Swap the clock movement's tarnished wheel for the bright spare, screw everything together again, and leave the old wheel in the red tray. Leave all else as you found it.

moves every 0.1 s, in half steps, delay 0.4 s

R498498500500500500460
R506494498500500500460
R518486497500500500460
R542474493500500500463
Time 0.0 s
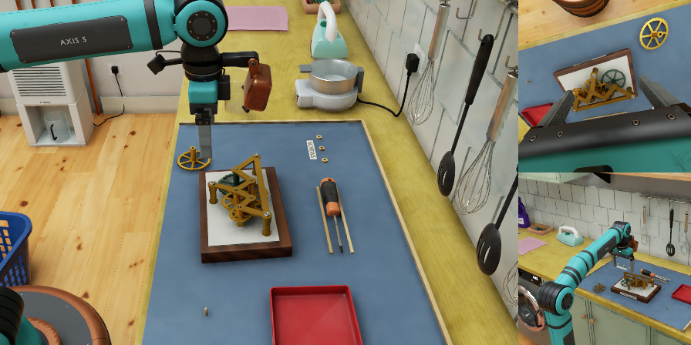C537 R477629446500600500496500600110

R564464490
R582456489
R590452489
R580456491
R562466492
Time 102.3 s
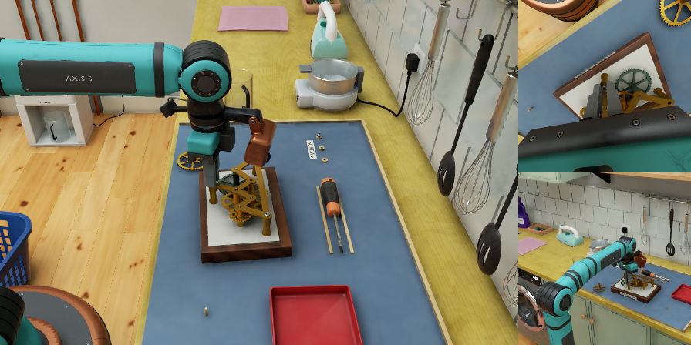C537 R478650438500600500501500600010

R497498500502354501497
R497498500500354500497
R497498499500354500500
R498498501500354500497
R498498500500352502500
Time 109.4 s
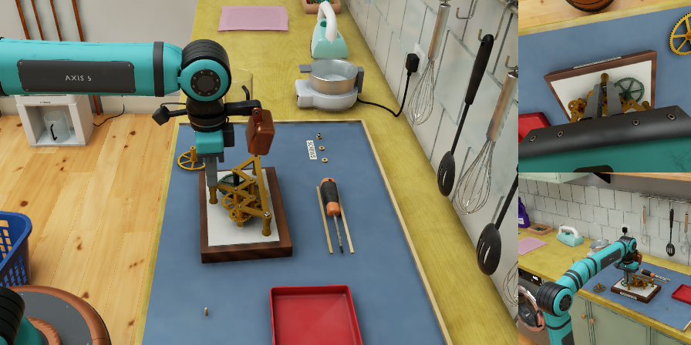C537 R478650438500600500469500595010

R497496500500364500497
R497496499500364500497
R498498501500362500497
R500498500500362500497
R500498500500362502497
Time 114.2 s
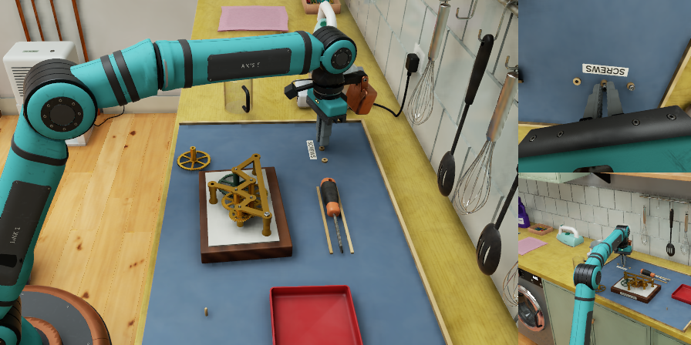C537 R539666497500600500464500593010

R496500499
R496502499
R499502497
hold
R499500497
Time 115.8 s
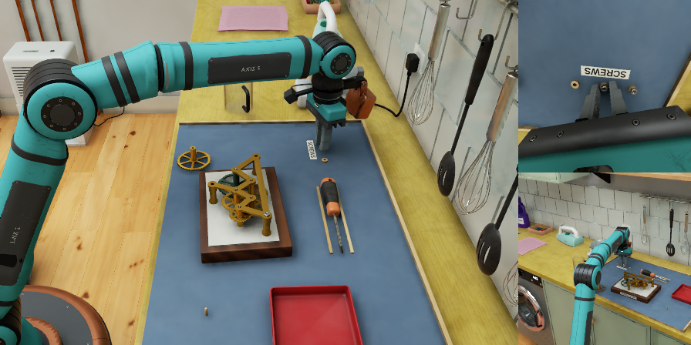C537 R539669497500600500464500593018

R483388466500530500500
R470412436500556500500
R459444405500584500500
R449472383500602500500
R445488373500614500500
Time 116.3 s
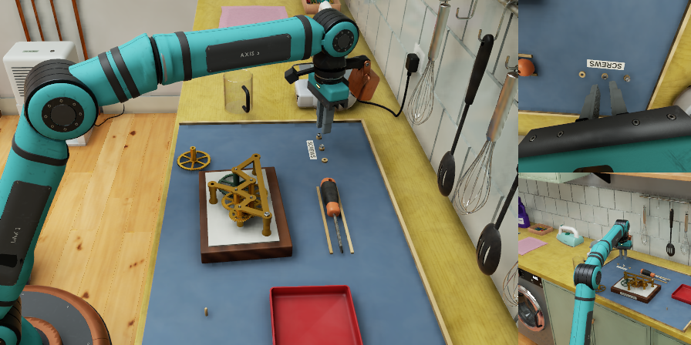C537 R538652495500600500470500595018

R444494371500616500500
R444498371500618500500
R444498370498618501500
R441498369498618501500
R442498370498616501500
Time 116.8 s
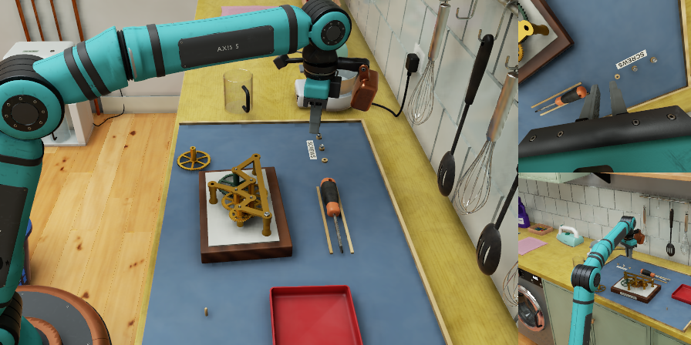C537 R529645473500600501537499593018

R443498371498616499500
R445498370498616499500
R443498370497618501500
R445500372500616502500
R446502377500612502500
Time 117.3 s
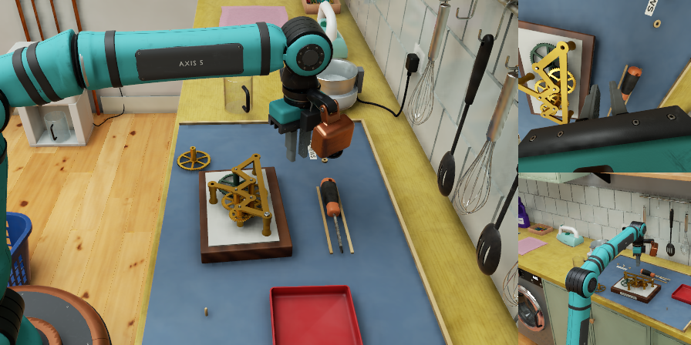C537 R518645447500600501594500535018

R454508396498594500500
R467518424498568501500
R481520456498540501500
R492516479
hold
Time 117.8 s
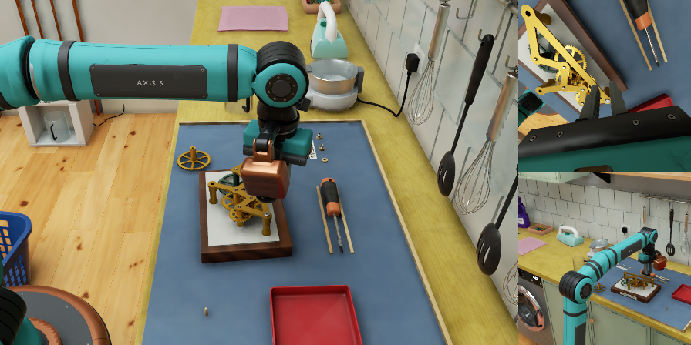C537 R507645421500600501590500456018

hold
hold
R498502501
R498506501
R498510501
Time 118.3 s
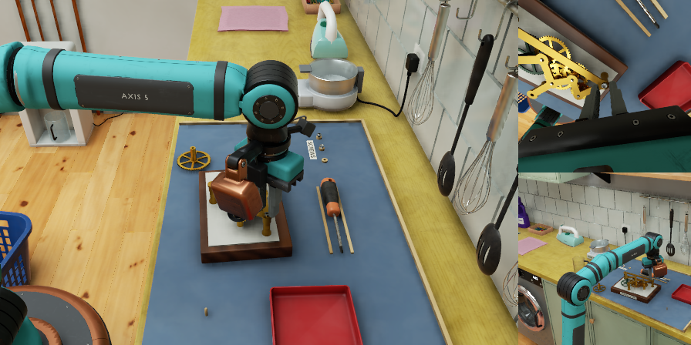C537 R505648416500600500581500441018

R498510501500502500489
hold
hold
hold
R497500500500492500500
R497500500500456500497
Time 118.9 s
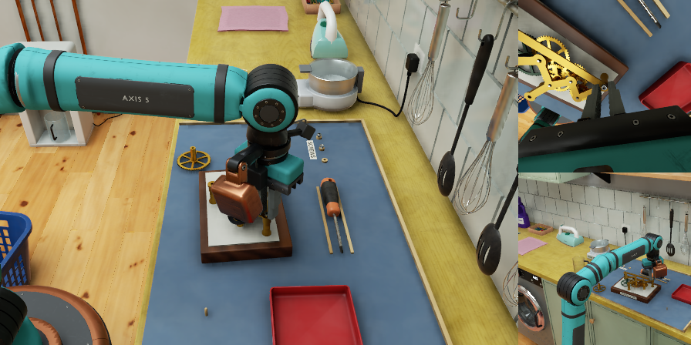C537 R505650416500600500580500441010

R497500500500414500500
R497500499499380498500
R497500499499366498500
R498500501499362498500
R498500500500360500500
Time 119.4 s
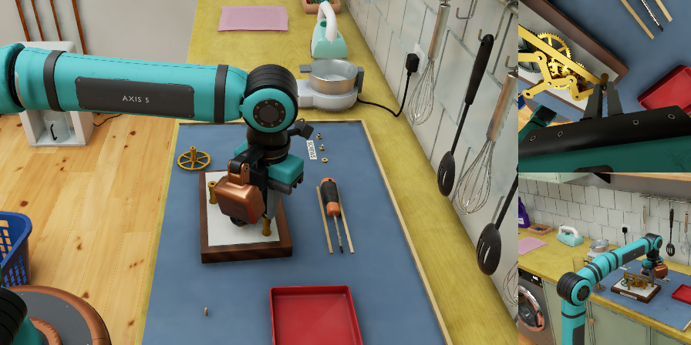C537 R505650416500600500586500450010

R498500500500360500500
R498500499500360500500
R498500499500362500500
R497500500500362500500
R497500500500362500500
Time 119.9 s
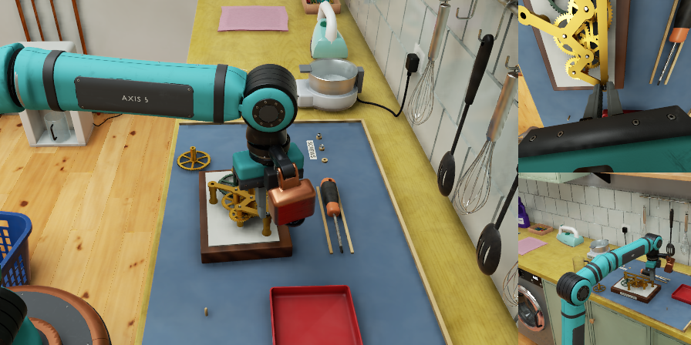C537 R505650416500600500587500549010

R498500501502360499500
R498500501502360499500
R498500500500360500500
R498500500500362500500
R498500499500362500500
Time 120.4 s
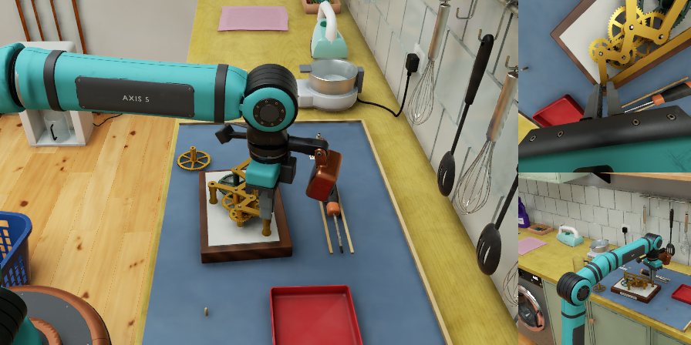C537 R505650416500600500508500600010

R498500499500362500500
R497500500500362500500
R497500500500360500500
R498500501501360502500
R498500501501360502500
